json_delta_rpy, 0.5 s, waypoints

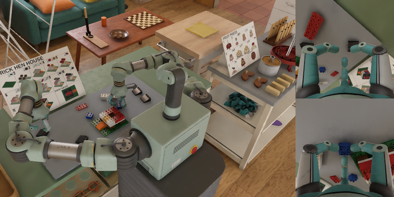R 493 -119 873, 0 0 -100, -55 83 0, 32, tips 0 -24 132, 21 12 133, -21 12 133. L 532 316 950, 0 0 -100, 43 90 0, 32, tips 0 24 132, 21 -12 132, -20 -12 132. Base. Camera -456 632 1965, 53 -54 -65, -68 -73 6

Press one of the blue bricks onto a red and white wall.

{"right": {"position": {"x": 0.2, "y": 0.6, "z": -2.7}, "rotation": {"roll": 0.0, "pitch": 0.4, "yaw": 0.7}, "grip": 0.16, "thumb": {"thumb_x": 0.0, "thumb_y": 4.0, "thumb_z": 0.0}, "index": {"index_x": -4.6, "index_y": -3.3, "index_z": 0.1}, "middle": {"middle_x": 4.6, "middle_y": -3.3, "middle_z": 0.1}}, "left": {"position": {"x": 0.1, "y": -0.3, "z": 0.3}, "thumb": {"thumb_x": 0.0, "thumb_y": -0.1, "thumb_z": 0.0}, "index": {"index_x": -0.6, "index_y": -0.3, "index_z": 0.1}, "middle": {"middle_x": -0.1, "middle_y": 0.0, "middle_z": -0.1}}, "base": {"forward": 0.2, "left": 0.0, "turn_left": 0.1}}
